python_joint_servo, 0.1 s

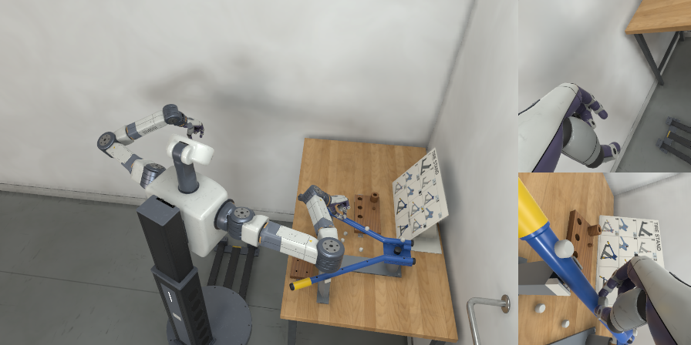R joints 81 84 -90 126 32 -79 46, 481 -464 961, 1 -55 -84, 99 -9 7, 2, tips 13 35 123, 17 60 125, 7 45 63, -10 43 56, -22 41 51. L joints 57 81 -32 130 80 -83 37, 441 321 1083, 0 0 -100, -99 15 0, 24, tips 15 -19 124, 15 -74 125, 6 -43 74, -10 -40 66, -21 -39 60. Torso joints 673. Base. Camera -718 -882 2425, 58 42 -70, 56 -83 -3
right.servo_j([1.411, 1.461, -1.569, 2.198, 0.562, -1.385, 0.797])
right.gripper.move(0.002)
right.move_thumb(0.013, 0.035, 0.123)
right.move_index(0.017, 0.060, 0.125)
right.move_middle(0.007, 0.045, 0.063)
right.move_ring(-0.010, 0.043, 0.056)
right.move_little(-0.022, 0.041, 0.051)
left.servo_j([0.993, 1.418, -0.560, 2.268, 1.396, -1.449, 0.645])
left.gripper.move(0.024)
left.move_thumb(0.015, -0.019, 0.124)
left.move_index(0.015, -0.074, 0.125)
left.move_middle(0.006, -0.043, 0.074)
left.move_ring(-0.010, -0.040, 0.066)
left.move_little(-0.021, -0.039, 0.060)
torso.move(0.673)
base.move(0.000, 0.000, 0.000)

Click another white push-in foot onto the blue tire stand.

right.servo_j([1.408, 1.461, -1.570, 2.196, 0.556, -1.382, 0.798])
right.gripper.move(0.003)
right.move_thumb(0.013, 0.033, 0.124)
right.move_index(0.016, 0.062, 0.125)
left.servo_j([0.994, 1.417, -0.560, 2.269, 1.394, -1.450, 0.647])
left.move_thumb(0.015, -0.020, 0.124)
left.move_index(0.015, -0.074, 0.126)
left.move_middle(0.006, -0.044, 0.074)
left.move_little(-0.021, -0.039, 0.059)
